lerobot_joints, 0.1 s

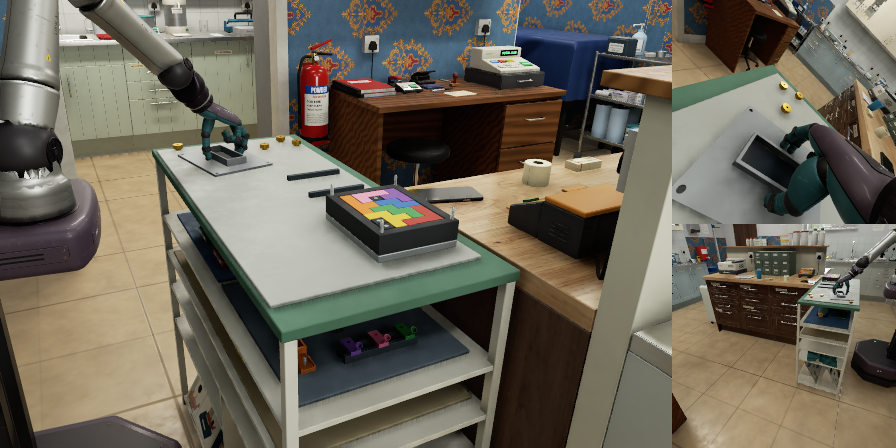R joints -68 29 -25 106 -22 16 50, 443 359 891, 0 0 -100, 95 32 0, 67, tips 15 5 124, 24 88 125, 6 88 125, -10 40 66, -21 39 59. Torso joints 609. Base. Camera 236 -1030 1294, 32 86 -40, 94 -34 2
{"j1.pos": -67.9, "j2.pos": 29.0, "j3.pos": -25.2, "j4.pos": 105.9, "j5.pos": -22.1, "j6.pos": 15.9, "j7.pos": 49.9, "grip.pos": 70, "thumb_x.pos": 15.0, "thumb_y.pos": 5.4, "thumb_z.pos": 124.2, "index_x.pos": 23.9, "index_y.pos": 88.1, "index_z.pos": 125.1, "middle_x.pos": 6.1, "middle_y.pos": 87.5, "middle_z.pos": 125.4, "ring_x.pos": -9.9, "ring_y.pos": 40.0, "ring_z.pos": 65.9, "little_x.pos": -21.3, "little_y.pos": 38.6, "little_z.pos": 59.2, "t1.pos": 608.9, "forward.pos": 0.0, "left.pos": 0.0, "turn_left.pos": 0.0}

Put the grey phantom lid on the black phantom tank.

{"j1.pos": -68.4, "j2.pos": 29.2, "j3.pos": -25.7, "j4.pos": 106.2, "j5.pos": -22.3, "j6.pos": 15.1, "j7.pos": 50.4, "grip.pos": 70, "thumb_x.pos": 15.1, "thumb_y.pos": 6.2, "thumb_z.pos": 125.0, "index_x.pos": 23.8, "index_y.pos": 87.2, "index_z.pos": 125.8, "middle_x.pos": 6.1, "middle_y.pos": 87.7, "middle_z.pos": 125.4, "ring_x.pos": -9.9, "ring_y.pos": 39.9, "ring_z.pos": 65.9, "little_x.pos": -20.6, "little_y.pos": 38.8, "little_z.pos": 58.8, "t1.pos": 608.9, "forward.pos": -0.1, "left.pos": 0.1, "turn_left.pos": 0.0}
